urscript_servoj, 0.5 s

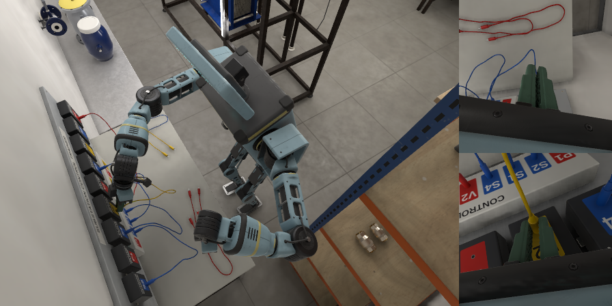R joints 119 -4 -88 55 76 -70 65, 659 89 1103, 51 20 -84, 0 97 23, 11. L joints 114 69 -66 109 100 -112 18, 425 381 1140, 6 -3 -100, 42 91 0, 3. Torso joints 454. Base. Camera 452 580 2128, -24 -41 -88, -86 51 -1
servoj([2.0827, -0.0697, -1.5380, 0.9552, 1.3195, -1.2200, 1.1392]) # right
rq_move(229) # right
servoj([1.9911, 1.2003, -1.1538, 1.8984, 1.7372, -1.9463, 0.3065]) # left
rq_move(248) # left
set_torso([0.454])
set_base([0.000, 0.000, 0.0000])

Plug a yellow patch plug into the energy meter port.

servoj([2.0850, -0.0483, -1.5432, 1.0044, 1.2909, -1.2090, 1.1753]) # right
rq_move(206) # right
servoj([1.9218, 1.2200, -1.1509, 2.0228, 1.7251, -1.8264, 0.3035]) # left
rq_move(240) # left
set_base([0.001, 0.000, 0.0001])
